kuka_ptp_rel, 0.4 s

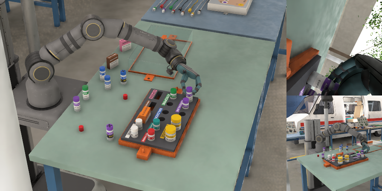R joints -39 51 -16 67 -71 57 39, 644 114 71, 18 -88 -44, 98 17 6, 18, tips 13 23 104, 17 54 106, 4 54 105. Torso joints 465. Camera 1003 -1361 1120, -29 77 -58, 94 34 -1

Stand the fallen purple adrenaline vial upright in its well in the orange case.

PTP_REL {A1 -0.05, A2 0.22, A3 -0.15, A4 -0.26, A5 -0.09, A6 0.05, A7 0.18}
GRIP(3.3)
